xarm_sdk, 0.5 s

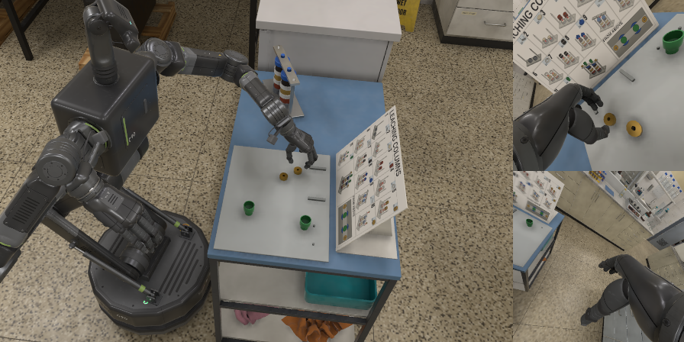R 302 -400 426, 0 0 -100, 100 0 0, 96, tips 15 -12 123, 21 106 124, 4 106 125, -13 107 122, -28 104 102. L 538 241 63, 0 0 -100, -100 -5 0, 40, tips 15 -20 124, 24 -74 125, 6 -75 125, -10 -40 66, -21 -39 60. Base. Camera 708 -855 1283, -18 63 -76, 95 32 3
right.set_servo_cartesian([302.2, -400.5, 426.4, -179.9, 0.1, 90.0])
right.set_gripper_position(850)
right.move_thumb(15.0, -12.0, 123.1)
right.move_index(21.1, 105.7, 124.2)
right.move_middle(3.9, 106.3, 125.3)
right.move_ring(-12.5, 106.7, 121.6)
right.move_little(-28.2, 104.4, 102.2)
left.set_servo_cartesian([537.6, 241.2, 62.9, 180.0, -0.1, -87.0])
left.set_gripper_position(354)
left.move_thumb(15.1, -19.5, 124.2)
left.move_index(23.5, -74.3, 125.2)
left.move_middle(6.2, -74.7, 125.5)
left.move_ring(-9.8, -40.3, 66.4)
left.move_little(-20.9, -38.8, 59.6)
base.move(0.0, 0.0, 0.0)

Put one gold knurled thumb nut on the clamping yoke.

right.set_servo_cartesian([302.6, -400.4, 426.3, -179.9, 0.2, 90.0])
left.set_servo_cartesian([537.6, 242.0, 25.7, 180.0, -0.1, -87.1])
left.set_gripper_position(272)
left.move_thumb(15.2, -24.8, 123.7)
left.move_index(23.5, -72.8, 125.2)
left.move_middle(6.2, -71.0, 125.0)
left.move_ring(-9.8, -40.2, 64.9)
left.move_little(-20.8, -39.3, 58.6)
base.move(-0.1, -0.1, 0.0)
